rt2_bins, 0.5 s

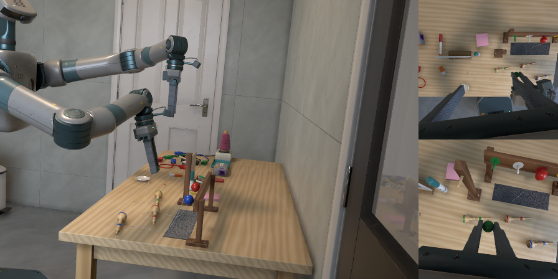R 659 -139 903, 27 -2 -96, -10 -99 -1, 28. L 697 2 1102, 0 0 -100, 0 -100 0, 128. Camera 785 -1568 1258, 4 99 -16, 100 -3 9

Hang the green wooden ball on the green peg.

0 203 125 130 128 143 119 218 128 128 128 128 128 128 0
